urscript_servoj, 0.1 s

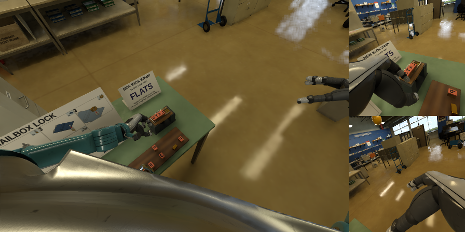R joints 12 25 18 115 56 -74 48, 492 -293 398, 33 79 -52, 91 -40 -4, 96, tips 15 -12 123, 21 106 124, 4 106 125. L joints -8 54 -38 124 -6 -45 100, 340 206 156, 19 -47 -86, -94 -34 -2, 18, tips 15 -24 124, 15 -71 125, 6 -43 72. Torso joints 522. Base. Head 16 57. Camera 85 19 726, 52 15 -84, 27 -96 0
servoj([0.2169, 0.4370, 0.3168, 2.0098, 0.9731, -1.2830, 0.8375]) # right
rq_move(0) # right
set_thumb([0.015, -0.012, 0.123]) # right
set_index([0.021, 0.106, 0.124]) # right
set_middle([0.004, 0.106, 0.125]) # right
servoj([-0.1426, 0.9366, -0.6691, 2.1696, -0.1029, -0.7911, 1.7367]) # left
rq_move(207) # left
set_thumb([0.015, -0.024, 0.124]) # left
set_index([0.015, -0.071, 0.125]) # left
set_middle([0.006, -0.043, 0.072]) # left
set_torso([0.522])
set_base([0.000, 0.000, 0.0000])
set_head([0.2737, 1.0011])

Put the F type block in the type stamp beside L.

servoj([0.2176, 0.4372, 0.3156, 2.0093, 0.9712, -1.2832, 0.8383]) # right
servoj([-0.2366, 1.0827, -0.6945, 2.1085, -0.1106, -0.4308, 1.7001]) # left
set_index([0.015, -0.070, 0.125]) # left
set_middle([0.006, -0.044, 0.074]) # left
set_base([0.000, 0.000, 0.0001])
set_head([0.2749, 0.9994])
